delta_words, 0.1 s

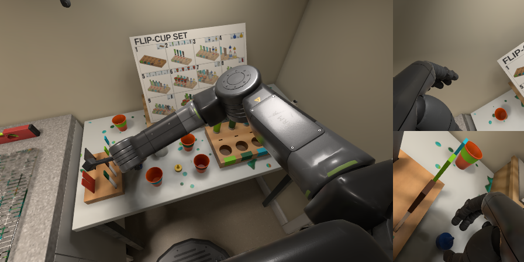R -215 576 334, 0 100 0, -33 0 94, 38, tips 15 21 124, 24 73 125, 6 74 125, -10 40 66, -22 39 60. L -260 105 455, 0 100 0, 29 0 -96, 96, tips 15 12 123, 21 -106 124, 4 -106 125, -13 -107 122, -28 -104 102. Base. Head -17 50. Camera 618, 0 77 64, 100 0 0

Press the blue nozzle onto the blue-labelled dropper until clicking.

R down 21 tipaway 0 close 1t500500500i500500500m500500500r500500500l501500500 L right 0 B500500500 E500500
